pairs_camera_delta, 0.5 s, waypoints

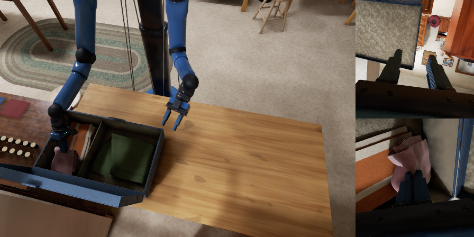R -599 164 1116, -8 88 46, -15 45 -88, 7. L -39 31 943, -44 89 -13, 88 40 -24, 47. Base. Camera 1170, -1 -48 -88

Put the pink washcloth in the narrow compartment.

R: position x=+9 y=-28 z=+25 rotation rx=-0.2 ry=+0.0 rz=+0.0 grip=-3 | L: position x=+0 y=+0 z=+0 | base forward=+0 left=+0 turn_left=+0.0
